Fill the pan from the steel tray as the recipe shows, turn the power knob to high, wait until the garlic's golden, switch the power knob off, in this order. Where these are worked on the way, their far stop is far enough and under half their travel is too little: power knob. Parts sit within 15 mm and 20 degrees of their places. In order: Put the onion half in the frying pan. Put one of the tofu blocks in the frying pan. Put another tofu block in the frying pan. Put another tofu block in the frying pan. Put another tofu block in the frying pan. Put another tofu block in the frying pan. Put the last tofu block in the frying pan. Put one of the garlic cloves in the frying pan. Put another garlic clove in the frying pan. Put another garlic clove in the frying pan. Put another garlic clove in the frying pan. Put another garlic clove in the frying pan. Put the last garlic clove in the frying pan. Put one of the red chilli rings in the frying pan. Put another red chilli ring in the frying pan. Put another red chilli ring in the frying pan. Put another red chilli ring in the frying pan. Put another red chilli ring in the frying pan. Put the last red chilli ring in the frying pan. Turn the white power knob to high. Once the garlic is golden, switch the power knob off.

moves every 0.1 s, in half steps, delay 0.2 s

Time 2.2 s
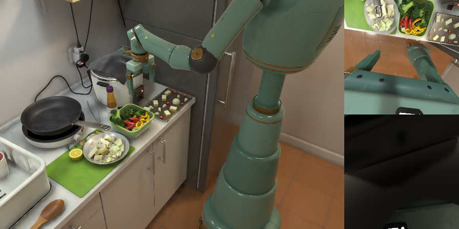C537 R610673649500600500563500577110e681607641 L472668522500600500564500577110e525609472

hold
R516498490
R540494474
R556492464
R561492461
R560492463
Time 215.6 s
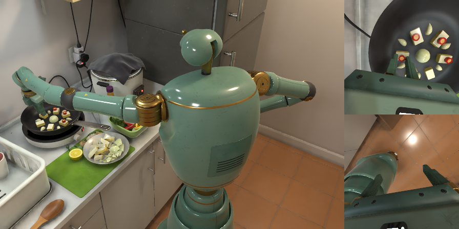C537 R598787567500600500592500540110e661696559 L348726554508599511582500443021e405673509

L539428496e488476431
L565432500e490476420
L586440505500500498504
L600448509
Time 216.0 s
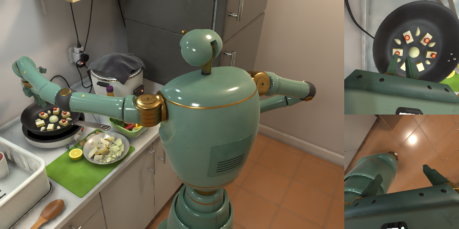C537 R598787567500600500592500540110e661696559 L353711554507599511582501443021e403668501

L601456511
L603462516
L604468520
L606472522
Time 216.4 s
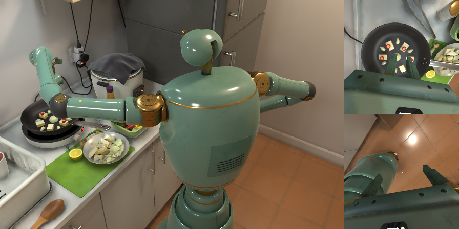C537 R599787567500600500592500540110e661696559 L374701556507599512582501443025e402666487

L608476524
L609482527
L607486528
L609488531
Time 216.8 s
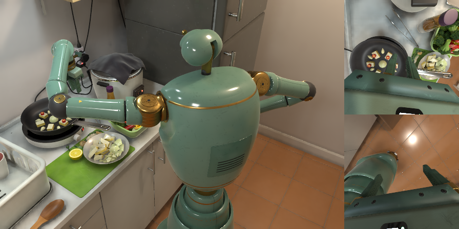C537 R599787567500600500592500540110e661696559 L396695560507599512582501443025e402664485

L608492533
L608496535
L606500534
L606504536e509476558
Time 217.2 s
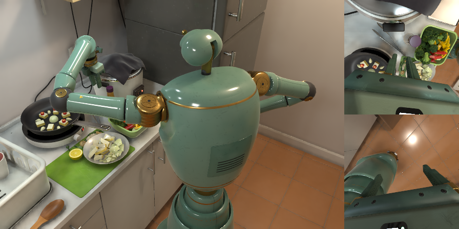C537 R599787567500600500592500540110e661696559 L419693566507599512582501443025e402661491

L605508538e513478563
L605512540
L605516542
L603518544
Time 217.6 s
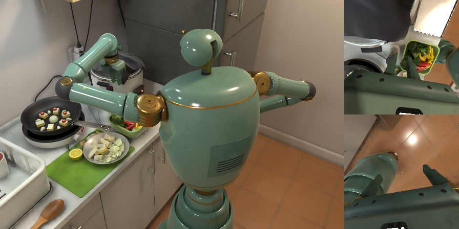C537 R599787567500600500592500540110e661696559 L441694574507599511582500443025e404657503

L601520544
L601526544
L598528545
L596532549
